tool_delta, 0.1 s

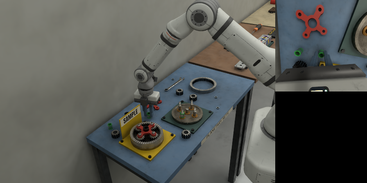R -31 791 1021, 1 100 0, 92 -1 -40, 20. Base. Camera 814, -6 54 84, 99 11 0

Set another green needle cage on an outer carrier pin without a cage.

R500501493500500500497 B500500500
